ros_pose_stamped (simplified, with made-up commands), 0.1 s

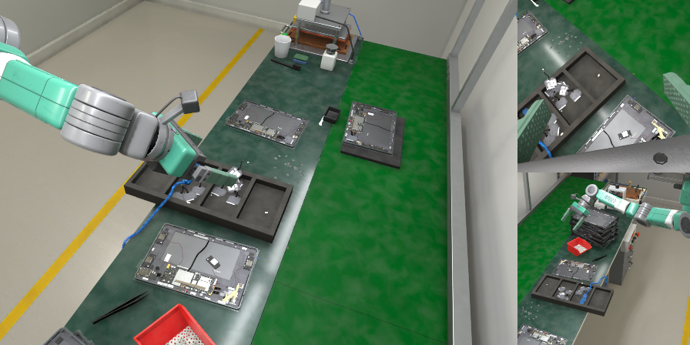R 666 -202 346, 42 61 -67, 82 -57 0, 110. Base. Camera 871 -642 807, -18 68 -71, 94 33 8
pose: {position: {x: 0.6660, y: -0.2020, z: 0.3464}, orientation: {x: -0.809, y: -0.424, z: -0.360, w: 0.188}}
gripper: {position: 0.1100}
base: {forward: 0.0000, left: 0.0000, turn_left: 0.000}

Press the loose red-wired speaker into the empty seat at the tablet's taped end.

pose: {position: {x: 0.6661, y: -0.2019, z: 0.3241}, orientation: {x: -0.809, y: -0.425, z: -0.360, w: 0.188}}
base: {forward: 0.0000, left: 0.0002, turn_left: 0.000}
